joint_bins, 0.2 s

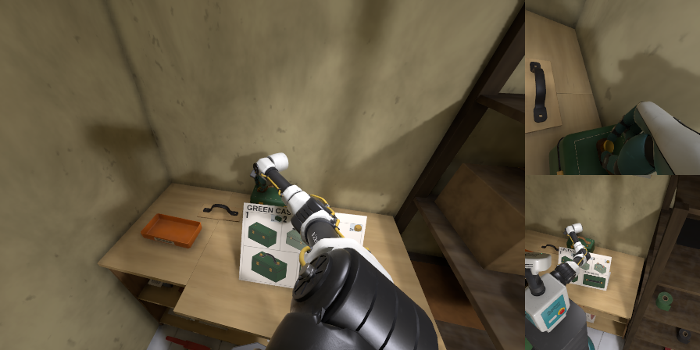R joints 25 49 56 46 -54 -6, 475 -662 945, 0 0 -100, 94 -35 0, 6, tips 15 33 124, 15 62 125, 7 45 63, -10 42 56, -22 42 51. Torso joints 451. Base. Head -54 37. Camera 42 -78 1568, 46 -65 -60, -81 -58 0

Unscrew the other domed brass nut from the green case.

121 123 139 93 127 184 17 127 121 130 127 137 130 128 128 128 128 128 128 128 128 128 128 128 128 128 128 128
